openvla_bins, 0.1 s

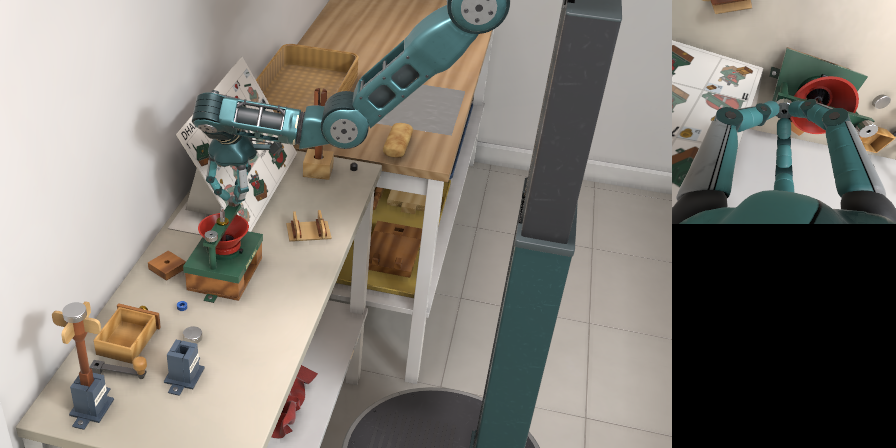R -222 -65 1893, -5 81 58, -47 49 -73, 14, tips 0 -16 152, 13 8 152, -13 7 152. Base. Camera 1229, 4 -81 -58

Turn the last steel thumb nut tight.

129 126 127 128 112 117 25 128 128 128 128 128 128 128 128 128 128 128 128
